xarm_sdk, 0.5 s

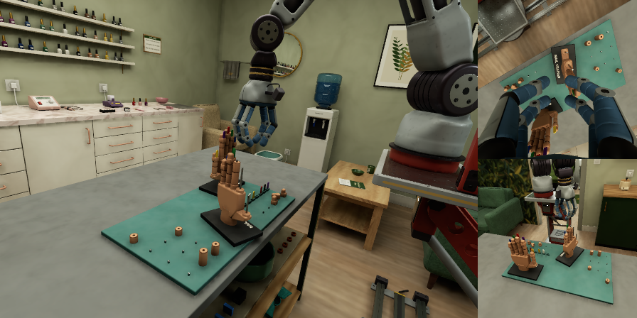R 576 283 267, 0 3 -100, 45 89 3, 23, tips 18 -19 147, 18 20 146, -18 20 146, -18 -20 147. Camera 269 859 412, 49 -82 -30, -84 -54 9
arm.set_servo_cartesian([575.7, 283.1, 267.0, 178.5, -1.1, 153.3])
arm.set_gripper_position(152)
arm.move_thumb(18.4, -18.7, 146.6)
arm.move_index(18.4, 19.9, 146.3)
arm.move_middle(-18.4, 20.1, 146.4)
arm.move_ring(-18.4, -19.6, 146.8)

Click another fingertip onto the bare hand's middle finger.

arm.set_servo_cartesian([570.8, 208.7, 230.3, 175.5, -4.8, 132.5])
arm.set_gripper_position(114)
arm.move_thumb(18.4, -15.3, 146.1)
arm.move_index(18.4, 16.8, 146.2)
arm.move_middle(-18.4, 17.0, 146.9)
arm.move_ring(-18.4, -17.0, 146.8)
